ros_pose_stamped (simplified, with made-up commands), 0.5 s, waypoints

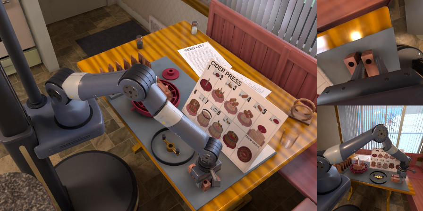R 413 -487 788, 0 0 -100, -100 -7 0, 35. Base. Camera -15 -916 1862, 32 60 -73, 88 -48 0
pose: {position: {x: 0.4135, y: -0.4871, z: 0.7880}, orientation: {x: 0.732, y: -0.682, z: 0.000, w: 0.000}}
gripper: {position: 0.0353}
base: {forward: 0.0000, left: 0.0000, turn_left: 0.000}

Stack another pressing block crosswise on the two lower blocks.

pose: {position: {x: 0.4131, y: -0.4873, z: 0.7882}, orientation: {x: 0.732, y: -0.682, z: 0.000, w: 0.000}}
gripper: {position: 0.0183}
base: {forward: -0.0002, left: 0.0000, turn_left: 0.000}
